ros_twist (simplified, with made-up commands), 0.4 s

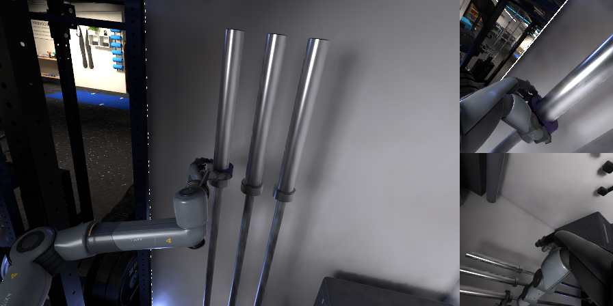R 384 -108 1799, 42 91 -3, 87 -41 -28, 96, tips 17 -13 122, 29 106 124, 6 107 125, -18 107 121. L 644 478 1626, 96 24 -17, 24 -97 1, 80, tips 16 -4 126, 28 -99 122, 6 -101 121, -19 -113 118. Camera 261 -77 1983, 56 73 -40, 82 -57 11

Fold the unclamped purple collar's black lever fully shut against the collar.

right_twist: {linear: {x: 0.000, y: 0.002, z: 0.000}, angular: {x: 0.00, y: 0.00, z: 0.00}}
right_gripper: {position: 0.096}
right_thumb: {thumb_x: 0.000, thumb_y: 0.000, thumb_z: 0.000}
right_index: {index_x: 0.000, index_y: 0.000, index_z: 0.000}
right_middle: {middle_x: 0.000, middle_y: 0.000, middle_z: 0.000}
right_ring: {ring_x: 0.000, ring_y: 0.000, ring_z: 0.000}
left_twist: {linear: {x: -0.003, y: -0.003, z: 0.000}, angular: {x: 0.00, y: 0.00, z: 0.00}}
left_gripper: {position: 0.060}
left_thumb: {thumb_x: 0.003, thumb_y: -0.037, thumb_z: -0.011}
left_index: {index_x: -0.003, index_y: 0.035, index_z: -0.002}
left_middle: {middle_x: 0.000, middle_y: 0.031, middle_z: 0.000}
left_ring: {ring_x: 0.006, ring_y: 0.048, ring_z: 0.004}
